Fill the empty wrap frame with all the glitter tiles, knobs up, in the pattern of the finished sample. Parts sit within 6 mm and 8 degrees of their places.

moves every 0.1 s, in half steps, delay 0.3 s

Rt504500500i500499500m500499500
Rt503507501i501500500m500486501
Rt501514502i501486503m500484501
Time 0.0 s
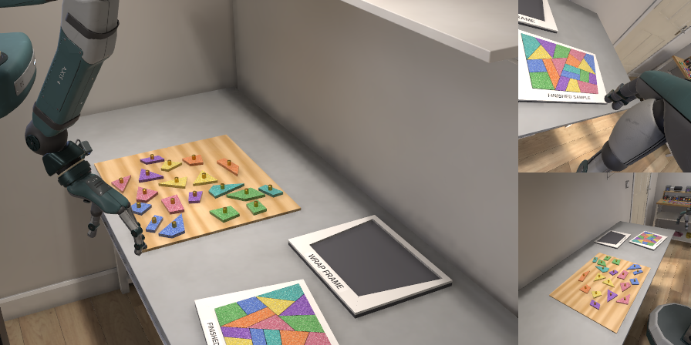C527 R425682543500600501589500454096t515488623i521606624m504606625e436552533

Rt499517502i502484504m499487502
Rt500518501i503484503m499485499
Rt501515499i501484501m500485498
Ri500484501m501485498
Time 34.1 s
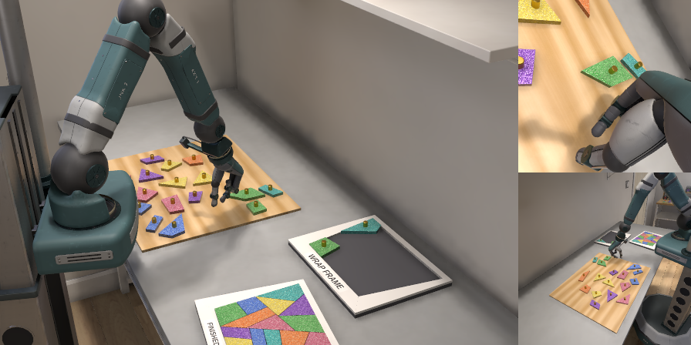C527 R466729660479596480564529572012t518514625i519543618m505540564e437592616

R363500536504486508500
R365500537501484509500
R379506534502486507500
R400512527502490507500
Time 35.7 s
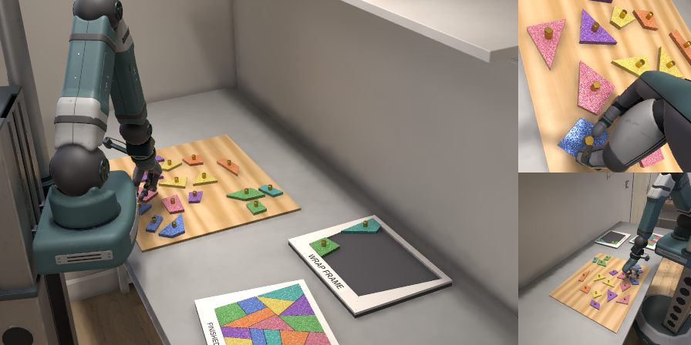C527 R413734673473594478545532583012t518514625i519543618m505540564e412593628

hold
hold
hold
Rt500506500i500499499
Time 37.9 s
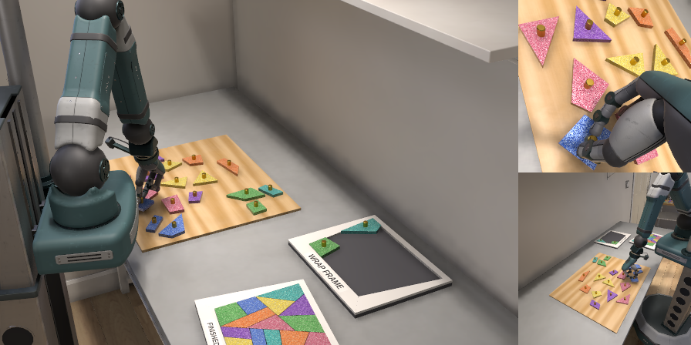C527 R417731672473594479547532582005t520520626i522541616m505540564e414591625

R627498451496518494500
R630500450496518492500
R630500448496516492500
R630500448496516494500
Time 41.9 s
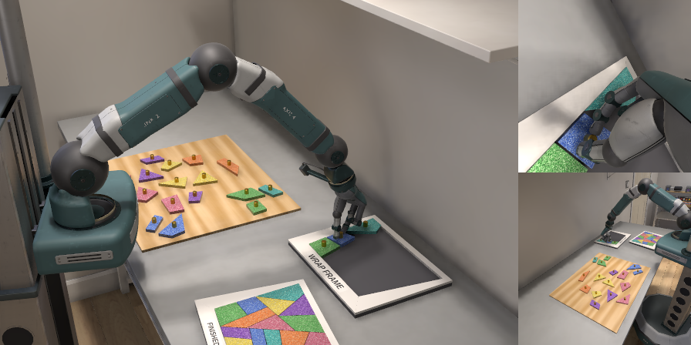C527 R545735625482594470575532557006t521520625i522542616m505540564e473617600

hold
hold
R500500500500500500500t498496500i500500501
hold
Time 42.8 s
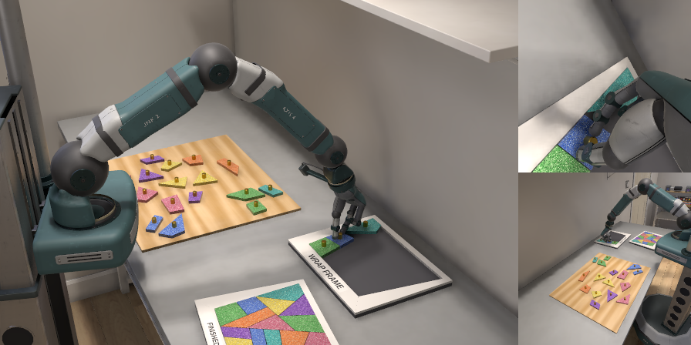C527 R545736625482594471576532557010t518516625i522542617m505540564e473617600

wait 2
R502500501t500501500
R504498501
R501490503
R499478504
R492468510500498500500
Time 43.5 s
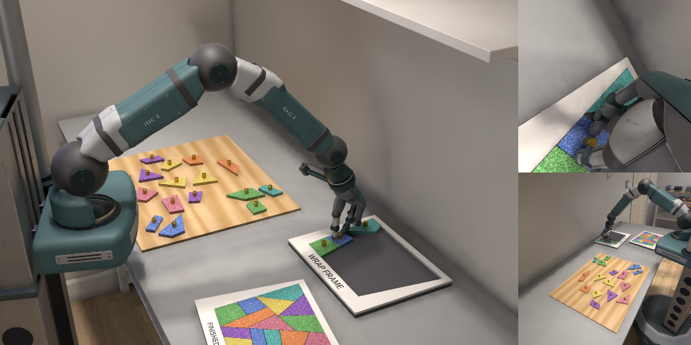C527 R545736625482594471576532557013t518513625i522543618m505540564e473617600

R483468523500494500500
R463478553500488500500
R445492580499484502500
R431498600499480502500
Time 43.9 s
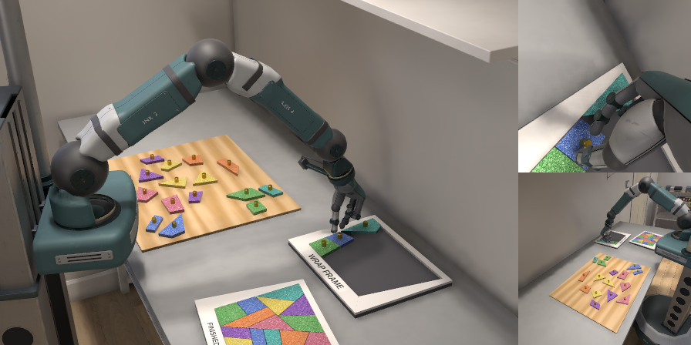C527 R544731627483594471575532558013t518514625i522543618m505540564e472615600

R422500612500476500500
R418500619502476501500
R417500621502476501500
R416500622501476503500
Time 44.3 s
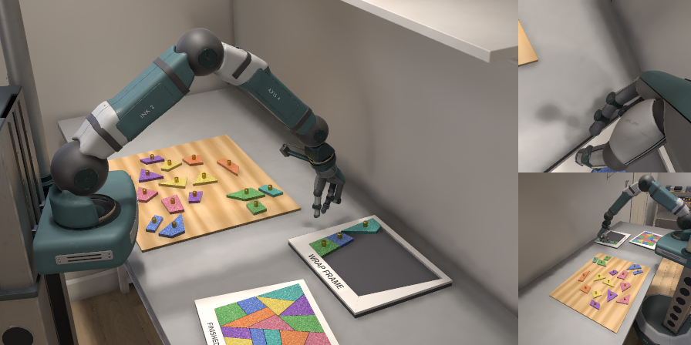C527 R532729644486594468567533567013t518514625i522543618m505540564e466611607

R416500622501476503500
R415500620502476501500
R416500618502476501500
R416500618500476500500
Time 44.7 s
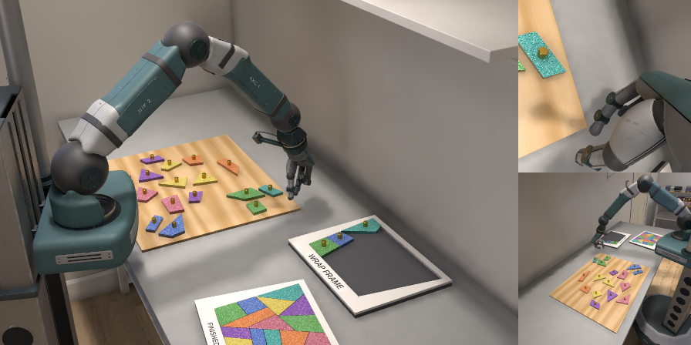C527 R516729669491594467553533578013t518514625i522543618m505540564e458610618

R415500620500476500500
R413500619502478501500
R414500617502480501500
R416500616502480501500
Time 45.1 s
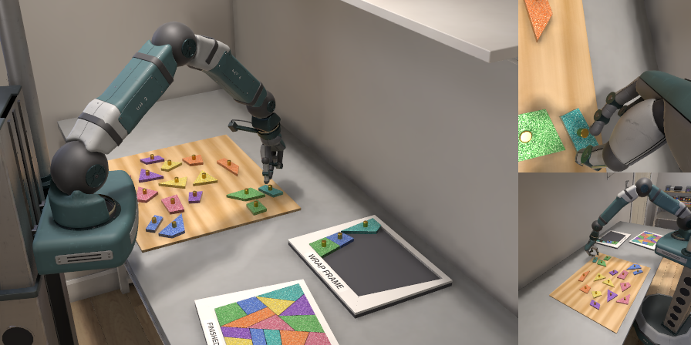C527 R499729693497594466538533586013t518514625i522543618m505540564e450613630

R420500613500480500500
R427504599500484500500
R440508580502488501500
R462512550502492501500
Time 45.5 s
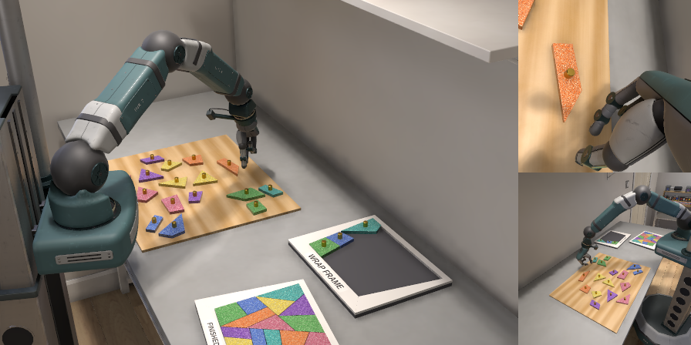C527 R482729717501594466524532591013t518514625i522543618m505540564e442621641

R479512527
R492508510
hold
hold
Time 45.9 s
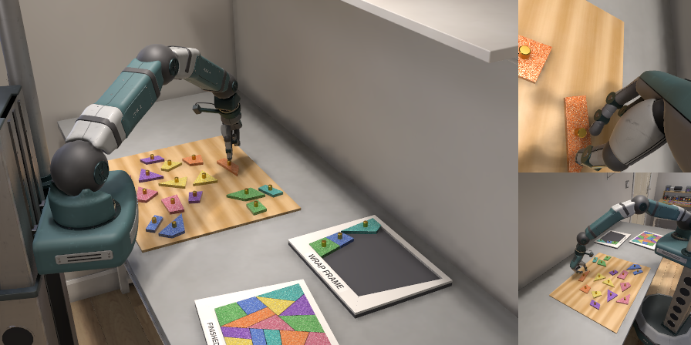C527 R471731732504594466517533593013t518514625i522543618m505540564e436631649

hold
R498506499
R498514499
R498520499
R500518500
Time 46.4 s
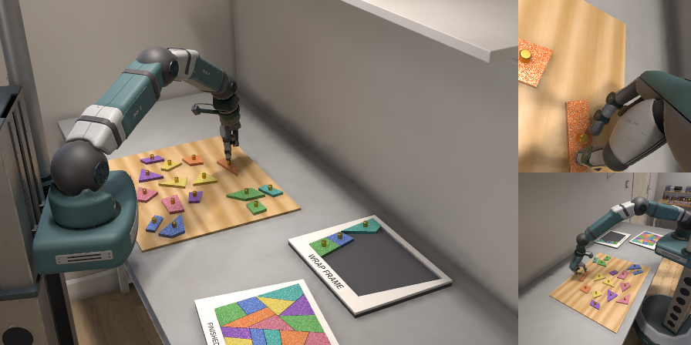C527 R471732733504594467517532593013t518514625i522543618m505540564e436633650

R500514500
R500510500
hold
hold
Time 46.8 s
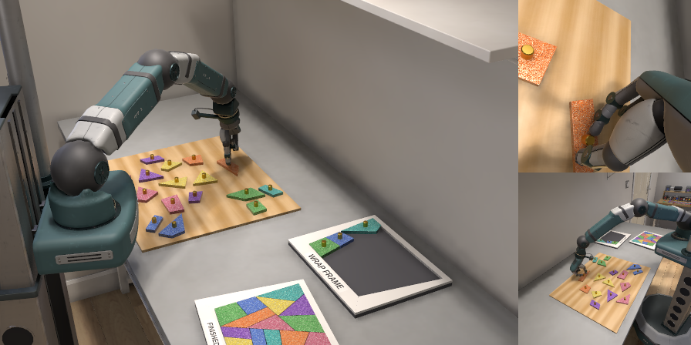C527 R471735733504594467517532593013t518514625i522543618m505540564e436635651

hold
Rt501509500i499499499
hold
Rt501509500
Rt501510499i499499499
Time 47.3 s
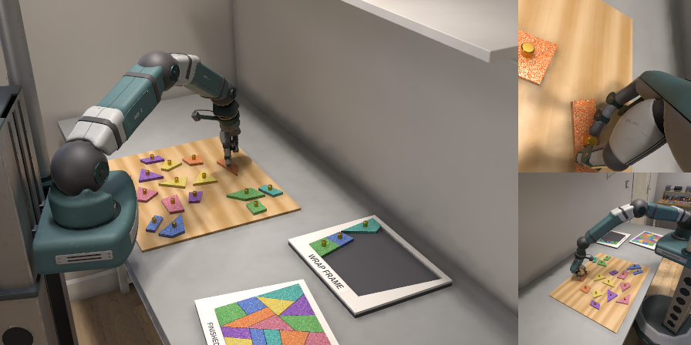C527 R470736733504594467517532593012t518514625i522543618m505540564e436636651

Rt501511498i499498498
Ri499497498
Rt502510498i499495497
Ri499495497
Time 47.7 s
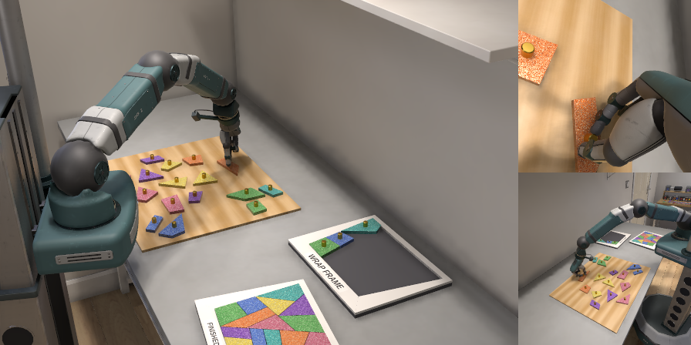C527 R470736733504594467517532593005t519522626i521543618m505540564e436636651

Rt502508499
hold
hold
R505486493500502500500
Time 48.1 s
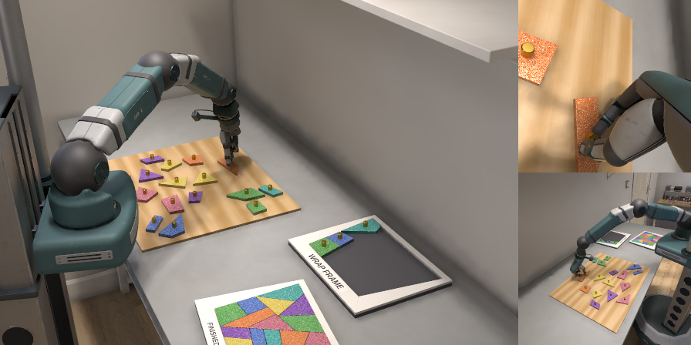C527 R470736733504594467517532593004t519523625i519544617m505540564e436636651

R510472485500504500500
R525454462499510502500
R540446438501518503500
R559456415501526503500
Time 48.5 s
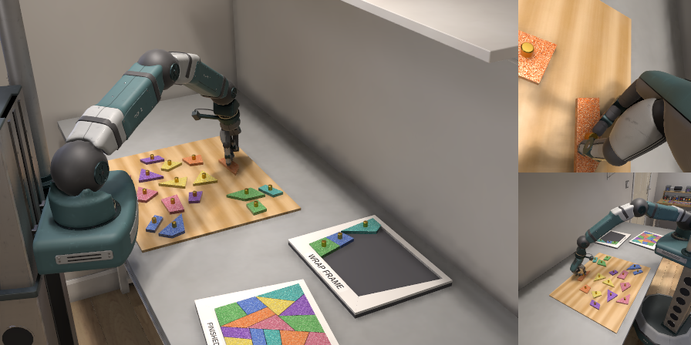C527 R471735732503594467517532593004t520523625i519544617m505540564e436635650

R570476398500532504500
R575492389500534504500
R576498387501536503500
R577500386503536503500
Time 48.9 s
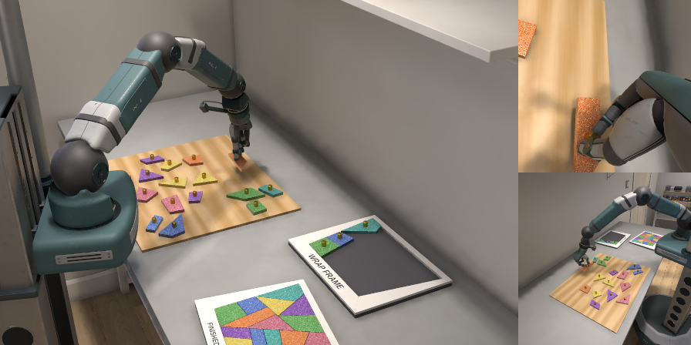C527 R480726718497595468530532590004t521523625i519544617m505540564e439622643

R577500386501536503500
R577500386500538504500
R577498386502538505500
R575500383503538503500
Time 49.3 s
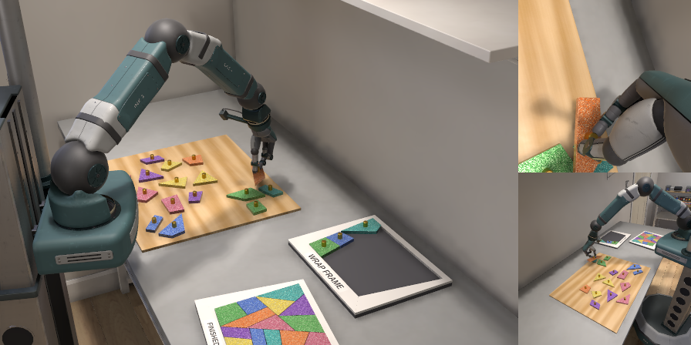C527 R495725695486595472552531580004t521523625i519544617m505540564e446612632

R575500383503538503500
R576500381503540503500
R576500381503540503500
R574500382504540501500
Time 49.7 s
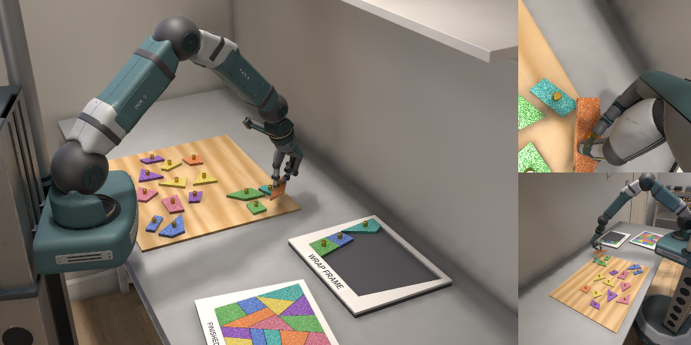C527 R510725671477595479571531563004t521523625i519544617m505540564e454607621

R574500382504538501500
R572500382504538501500
R572500382503540503500
R572500382504540501500
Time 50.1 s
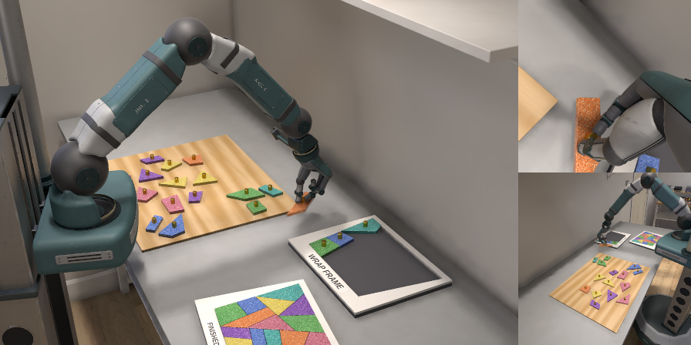C527 R525725648470595489586531540004t521523625i519544617m505540564e461606609

R568502385504536501500
R559514398502530501500
R548526417502526501500
R531530445503516499500
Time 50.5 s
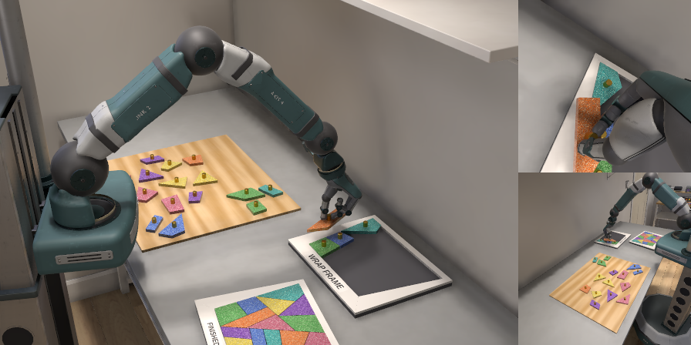C527 R540725624467595501594532515004t521523625i519544617m505540564e467607597

R515524471501508498500
R504514489
hold
hold
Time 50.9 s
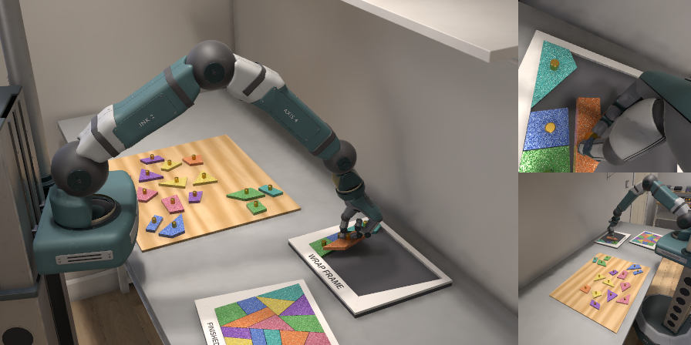C527 R548730610467594508595533500004t521523625i519544617m505540564e473612590

R501498498
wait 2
R500504504497490501500t499502500i500498499
R502510507494482500500
R502514505496486500500t500503500
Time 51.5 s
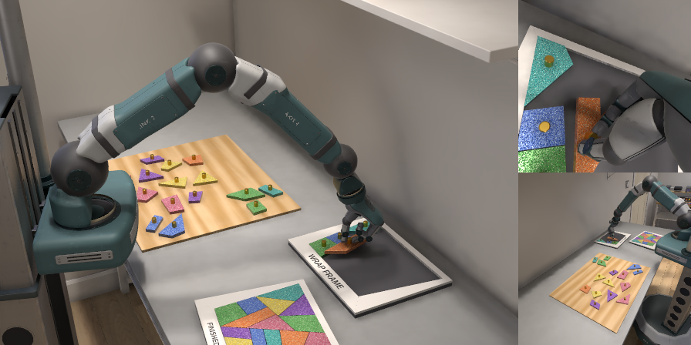C527 R549731609468594508595532500004t521523625i519544617m505540564e474613589

R501514503
R499512502t501504500
R499512504
R494506504
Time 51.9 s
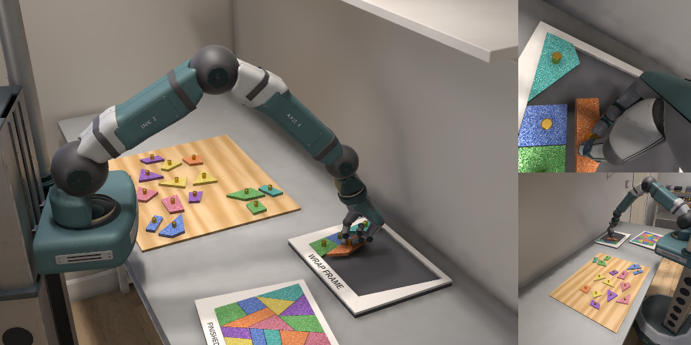C527 R549733610467594502594533507005t520522626i519544618m505540564e475615590

R489500507
R487498506
R488500504
hold
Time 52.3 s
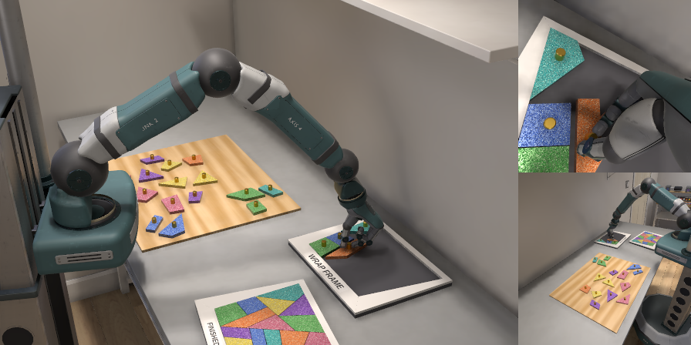C527 R549736610467594502594533507005t521522626i519544618m505540564e476616590

R497502501
R500502500500500500500
hold
hold
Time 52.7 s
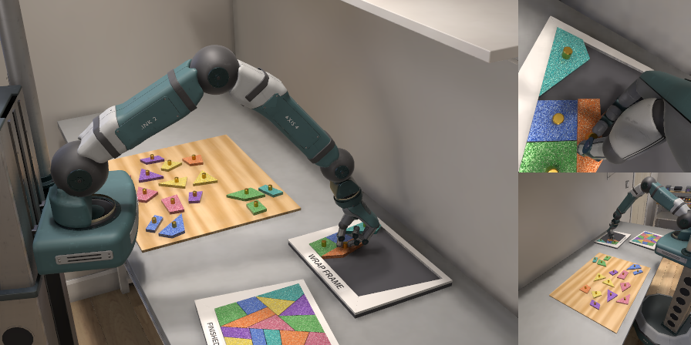C527 R547735611467594503594533507005t521522626i519544618m505540564e475615591

Rt498499500i500499500
Rt499496500
Rt500496500
Rt501495500
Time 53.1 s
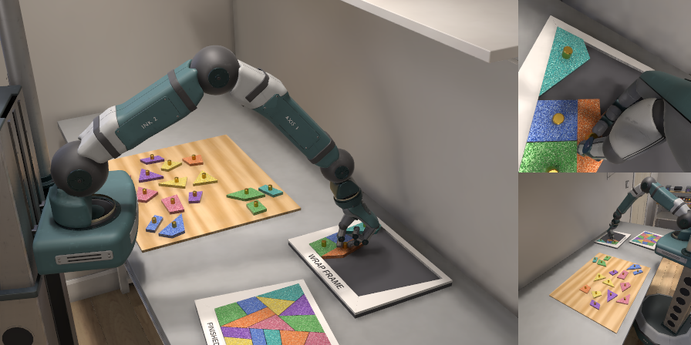C527 R547736611467594503594533507005t521522626i519544618m505540564e475615591

Rt501496500
hold
Rt500497500
hold
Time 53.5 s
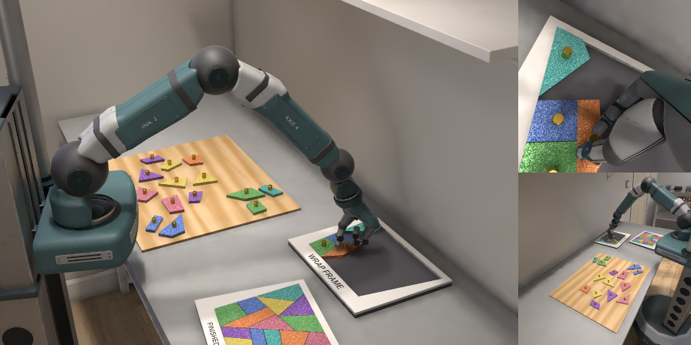C527 R547736611467594503594533507010t520517626i519545618m505540564e475615591

Rt500498500
Rt500498500
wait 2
R502500501t499497499i501497499
R504498500
R504488500t499496499
R501478503t500495499
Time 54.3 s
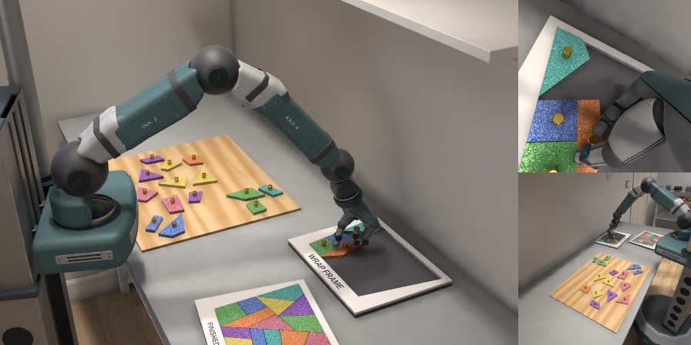C527 R547736611467594503594533507015t520513626i519544618m505540564e475615591

R493470508500498500500t500495499
R479470518500496500500t499499500i500501501
R456480537500492500500t499504500
R434492557500488500500t499506500i500501500
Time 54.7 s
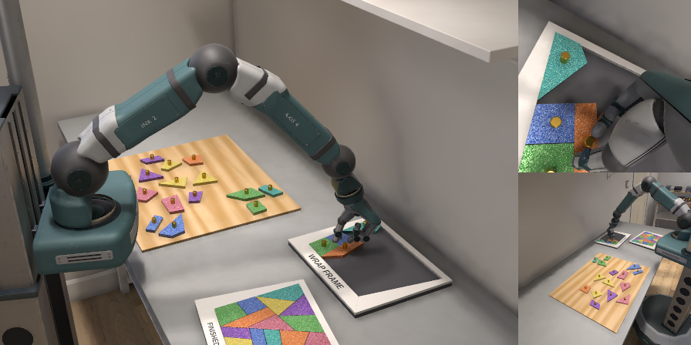C527 R547733612467594503594533507018t519508625i519542617m505540564e474614591

R417498574500484500500t500506500
R407500583500480500500t500504500
R401500587502478501500t500503500
R399500588502478501500
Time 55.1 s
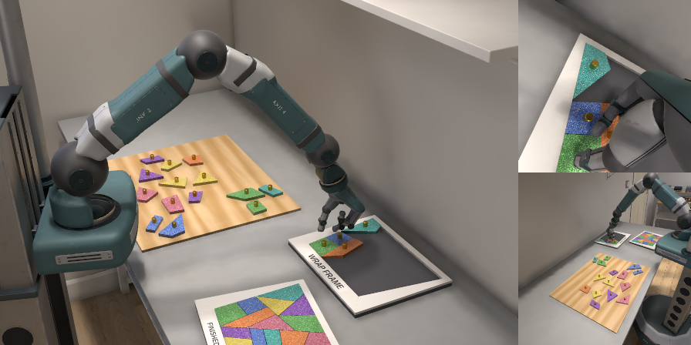C527 R537729620467594501594532514016t519511625i520543618m505540564e469608594

R399500588502478501500
R400500591501476503500
R400500591501474503500
R398500590502474501500
